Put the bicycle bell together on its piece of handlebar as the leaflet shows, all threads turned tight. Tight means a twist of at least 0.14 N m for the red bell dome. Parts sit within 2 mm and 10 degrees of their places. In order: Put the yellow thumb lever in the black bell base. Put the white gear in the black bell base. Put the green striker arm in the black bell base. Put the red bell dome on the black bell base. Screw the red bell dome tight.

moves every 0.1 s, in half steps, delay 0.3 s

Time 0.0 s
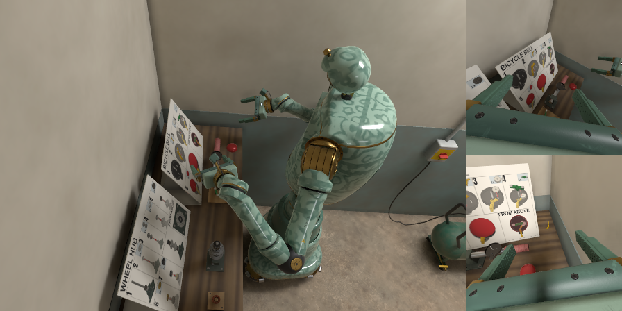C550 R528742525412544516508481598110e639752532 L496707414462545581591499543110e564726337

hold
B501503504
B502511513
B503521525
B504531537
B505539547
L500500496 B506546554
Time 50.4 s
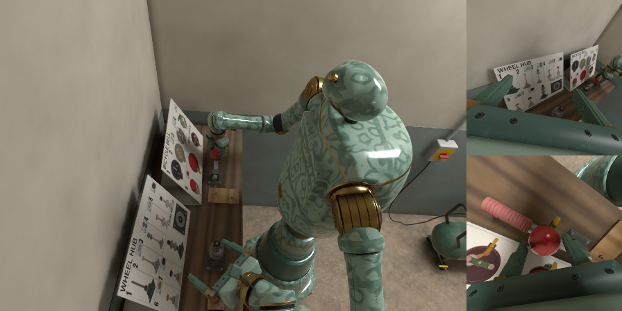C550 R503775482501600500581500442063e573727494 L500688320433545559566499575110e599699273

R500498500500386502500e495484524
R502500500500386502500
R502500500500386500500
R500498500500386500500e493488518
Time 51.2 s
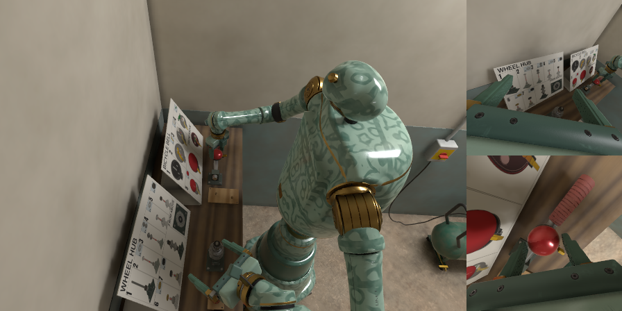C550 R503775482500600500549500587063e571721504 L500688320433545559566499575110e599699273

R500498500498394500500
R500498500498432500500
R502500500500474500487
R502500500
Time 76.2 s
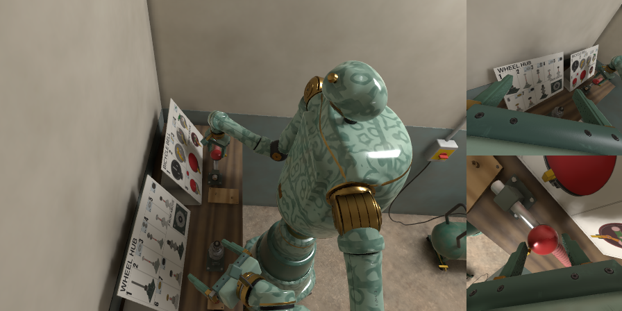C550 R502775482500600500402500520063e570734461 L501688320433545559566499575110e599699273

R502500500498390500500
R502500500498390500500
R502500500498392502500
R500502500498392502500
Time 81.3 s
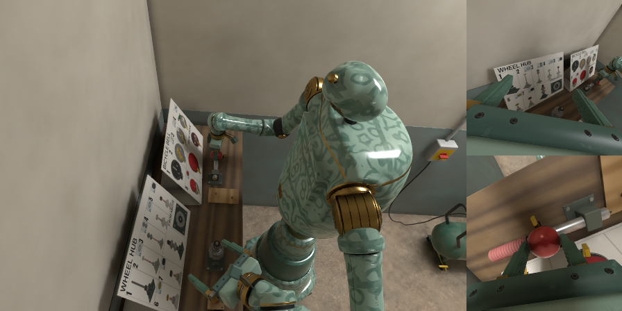C550 R503777482500600500482500402056e574731488 L501688320433545559566499575110e599699273

R500500502500620498500
R502502500498614498500
R502504500500574498500
hold
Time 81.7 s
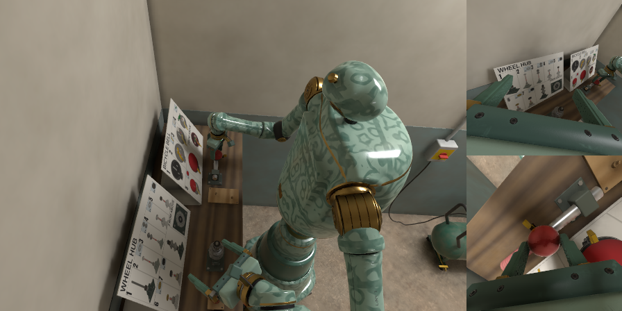C550 R502776482500600500427500432057e574733481 L501688320433545559566499575110e599699273

R502504500500508500500
hold
R502504500500502500510
hold
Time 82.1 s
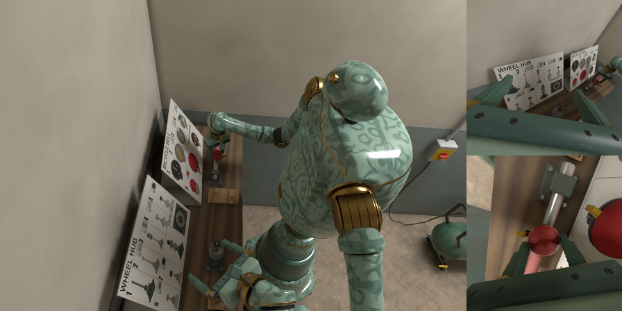C550 R502776482500600500413500450056e573734476 L501688320433545559566499575110e599699273

hold
hold
hold
hold
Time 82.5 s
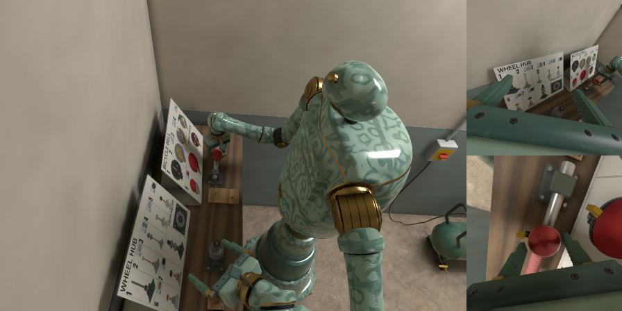C550 R503777482500600500413500451066e573734476 L500688320433545559566499575110e599699273

R500470500
R502442502498502502514
R510438501492516506500
R520452503484532509500
R530466506477548513500
R535478510469560514500
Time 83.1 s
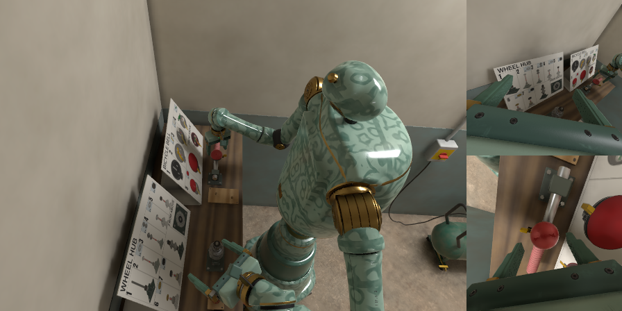C550 R503768483498600497411497455080e573734471 L500688320433545559566499575110e599699273

R539482510463566512500e541508480
R541484510459566510500e563508524
R541484510456562506500e586504563
R541482510454558503500e588498563
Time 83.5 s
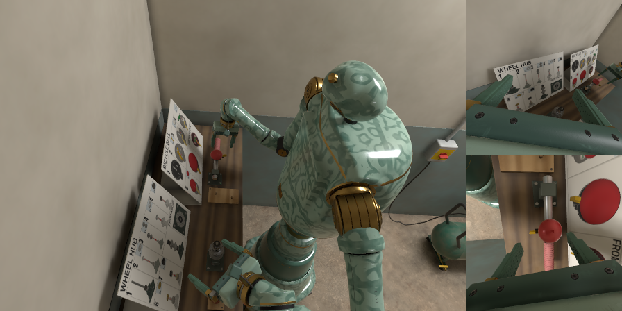C550 R510762484483597480402482496080e579736464 L500688320433545559566499575110e599699273

R539480510452554501500
R535482508454550499500
R526486507464538498500
R520490505474526497500
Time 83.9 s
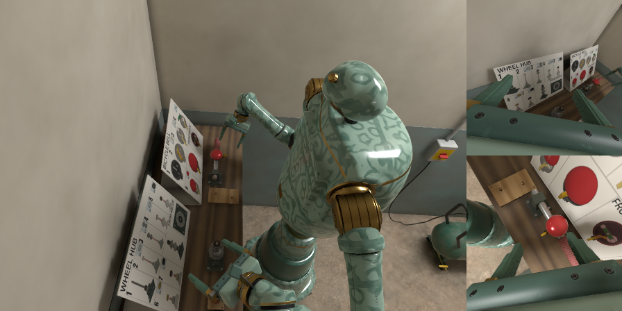C550 R519758486467586461411486544080e596736474 L501688321433545559566499575110e599699273

R512494503484514497500e512498497
R506496502490508499500e504500498
R502498500494504500500
hold
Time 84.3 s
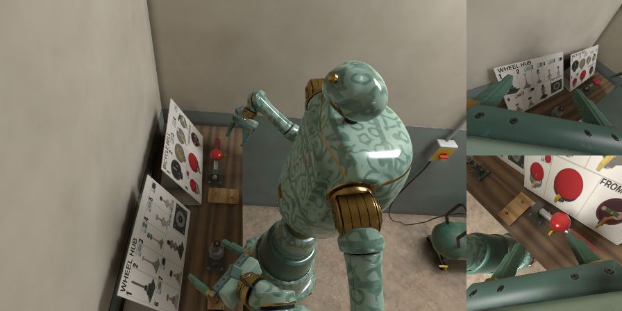C550 R523756487459578452423498564080e602736474 L501688320433545559566499575110e599699273

hold
hold
hold
hold
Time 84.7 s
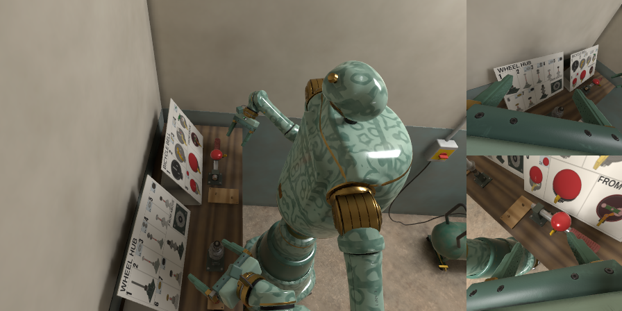C550 R523756487458576451424500565080e602736473 L501688320433545559566499575110e599699273

hold
hold
hold
hold
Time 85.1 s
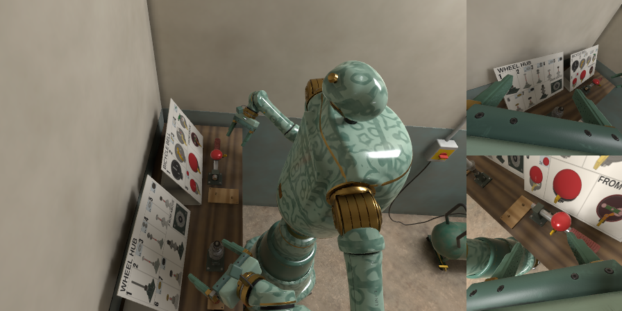C550 R523756487458576451424500565080e602736473 L501688320433545559566499575110e599699273

hold
hold
hold
hold
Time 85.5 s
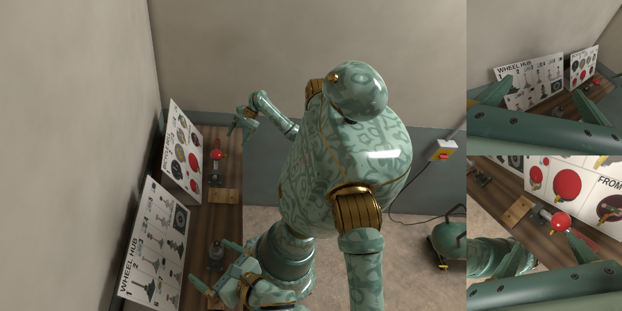C550 R523756487458576451424500565080e602736473 L501688320433545559566499575110e599699273

done
